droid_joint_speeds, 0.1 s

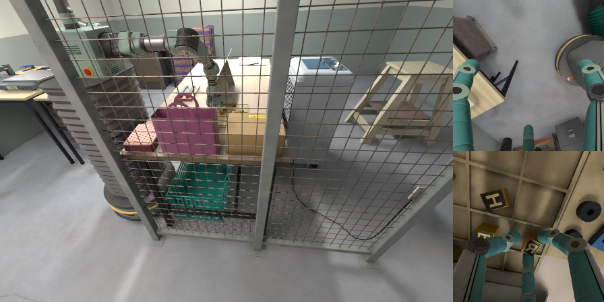R joints 66 105 -104 103 -109 61 83, 198 -616 30, 0 0 -100, 20 98 0, 29, tips 0 -22 147, 20 11 147, -19 11 147. L joints 91 -15 75 97 -45 -132 55, 467 414 270, 0 0 -100, 0 -100 0, 142, tips 0 82 147, 71 -41 147, -71 -41 147. Torso joints 356. Base. Camera -905 -906 579, 76 16 -63, 17 -98 -5

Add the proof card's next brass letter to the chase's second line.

[0.00, 0.00, -0.01, -0.01, 0.01, 0.00, -0.01, 0.85, 0.000, -0.083, -0.009, 0.062, 0.033, -0.015, -0.052, 0.030, -0.015, 0.00, -0.01, 0.00, 0.01, 0.00, 0.00, 0.00, 0.00, 0.000, 0.000, 0.000, 0.000, 0.000, 0.000, 0.000, 0.000, 0.000, 0.000, 0.000, 0.000, 0.00]
